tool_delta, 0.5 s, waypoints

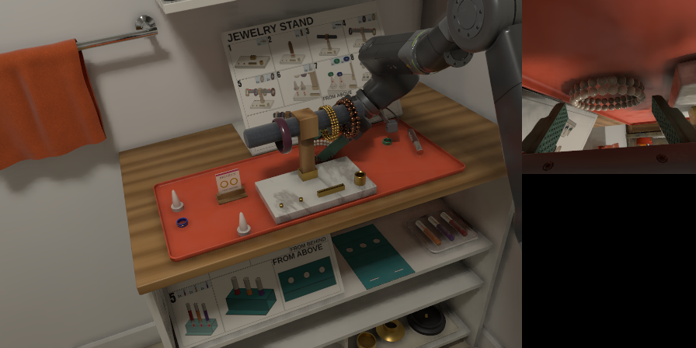R 82 539 895, -76 64 -5, 7 0 -100, 91. Base. Camera 569, -6 56 83, 99 11 0

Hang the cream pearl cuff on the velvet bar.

R489497495500502500478 B500500500
